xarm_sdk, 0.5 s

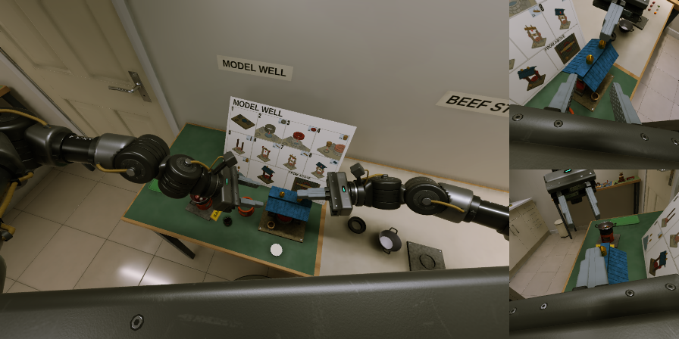R 374 -146 198, 12 97 -19, 99 -12 0, 0. L 374 -20 210, 6 -79 -60, -100 -8 0, 50. Base. Camera 120 -3 708, 56 -3 -83, -5 -100 0
right.set_servo_cartesian([374.3, -145.7, 198.2, 179.9, -78.9, 83.1])
right.set_gripper_position(0)
left.set_servo_cartesian([373.8, -19.9, 210.3, -179.6, -52.9, -86.0])
left.set_gripper_position(384)
base.move(0.0, 0.0, 0.0)

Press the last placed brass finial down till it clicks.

right.set_servo_cartesian([361.1, -195.3, 223.7, 180.1, -79.0, 82.9])
right.set_gripper_position(309)
left.set_servo_cartesian([374.4, -20.2, 209.7, -179.6, -52.9, -85.9])
base.move(0.1, 0.0, 0.0)
